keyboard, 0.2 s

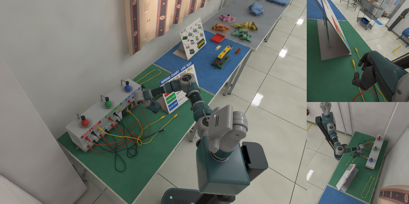R 53 1128 900, -4 97 25, 100 4 -1, 10, tips 17 29 107, 18 65 108, 6 43 75, -9 40 66, -21 39 59. Base. Camera 1249, 4 76 65, 100 -5 0

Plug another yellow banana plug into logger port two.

> d10 f13 w4 i2 e8
